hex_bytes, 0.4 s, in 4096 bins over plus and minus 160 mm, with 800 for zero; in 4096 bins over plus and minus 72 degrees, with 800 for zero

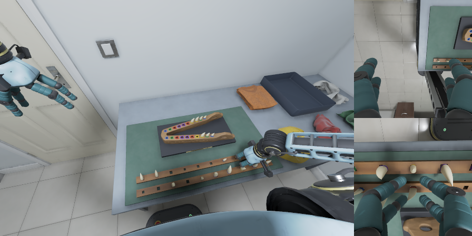R 322 620 227, -1 100 9, -98 0 -21, 21, tips 19 -18 131, 19 19 131, -19 19 131, -19 -18 131. L -381 280 269, 0 100 0, 98 0 21, 112, tips 19 66 131, 19 -66 131, -19 -66 131, -19 66 131. Base. Head -12 52. Camera 710, 0 79 61, 100 0 0

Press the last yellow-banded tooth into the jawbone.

8308009727FE7EA807DCA8008357FD8007C97F98007D17FA8008377FD800800800800800800000800800800800800800800800800800800800800800800800800
